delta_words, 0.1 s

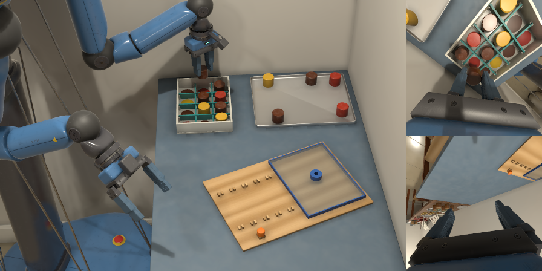R -163 1132 1023, 64 64 -42, 55 0 83, 94. L -51 1255 1673, 0 100 0, -82 0 -57, 34. Base. Camera 1358, -3 68 74, 100 4 0

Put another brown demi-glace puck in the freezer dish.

R right 0 L left 37 down 9 near 4 ccw 9 close 1 B500500500
